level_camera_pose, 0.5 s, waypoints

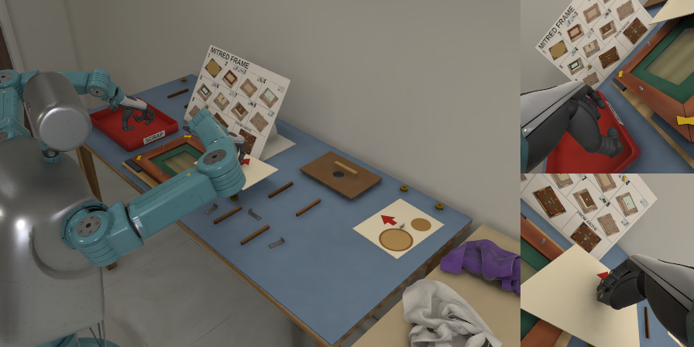R -80 886 1294, 3 100 3, 73 -4 68, 0, tips 15 39 124, 24 52 126, 7 54 125. L -414 891 1511, 0 100 0, -79 0 -62, 27, tips 16 -17 106, 16 -77 108, 6 -43 74. Base. Camera 973, 0 58 81, 100 0 0
R480722574503600503573496568000t500500500i500500500m500500500 L396723628500600500421500438027t500500500i500500500m500500500 B500500500

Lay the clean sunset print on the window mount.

R447722588505600505573492568000t501510497i499494498m499496498 Li499500500m500500499
